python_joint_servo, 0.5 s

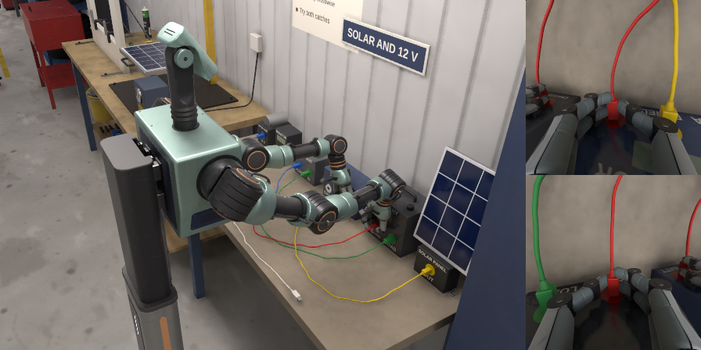R joints 51 -10 39 11 -85 -84, 652 -70 918, 6 31 -95, -3 95 30, 8, tips 0 -14 144, 12 8 145, -12 12 146. L joints 50 -8 40 12 -86 -87, 651 80 919, 5 -31 -95, 6 95 -30, 7, tips 0 13 144, 12 -10 145, -12 -13 146. Torso joints 795. Base. Camera -333 -1079 1964, 41 75 -52, 87 -49 -1
right.servo_j([0.884, -0.166, 0.677, 0.197, -1.477, -1.475])
right.gripper.move(0.008)
right.move_thumb(0.000, -0.014, 0.144)
right.move_index(0.012, 0.008, 0.145)
right.move_middle(-0.012, 0.012, 0.146)
left.servo_j([0.879, -0.147, 0.692, 0.212, -1.497, -1.515])
left.gripper.move(0.007)
left.move_thumb(0.000, 0.013, 0.144)
left.move_index(0.012, -0.010, 0.145)
left.move_middle(-0.012, -0.013, 0.146)
torso.move(0.795)
base.move(0.000, 0.000, 0.000)

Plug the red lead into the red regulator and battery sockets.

right.servo_j([0.866, -0.167, 0.718, 0.191, -1.475, -1.475])
right.gripper.move(0.000)
right.move_thumb(0.000, 0.009, 0.132)
right.move_index(0.012, -0.009, 0.136)
right.move_middle(-0.012, -0.007, 0.137)
left.servo_j([0.857, -0.149, 0.741, 0.206, -1.496, -1.510])
left.gripper.move(0.000)
left.move_thumb(0.000, -0.010, 0.132)
left.move_index(0.012, 0.008, 0.138)
left.move_middle(-0.012, 0.006, 0.137)
